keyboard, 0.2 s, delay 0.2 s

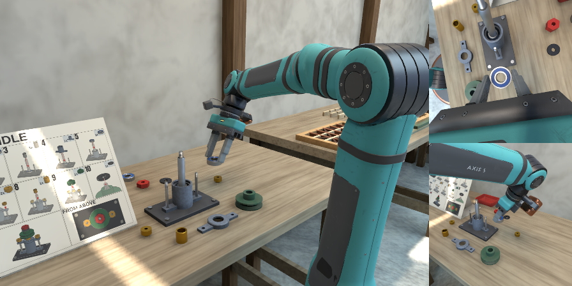R 2 360 991, -34 89 -30, -66 0 75, 46. Base. Camera 489, 0 31 95, 100 0 0

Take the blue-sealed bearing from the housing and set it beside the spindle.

> d4 f26 w3 x10
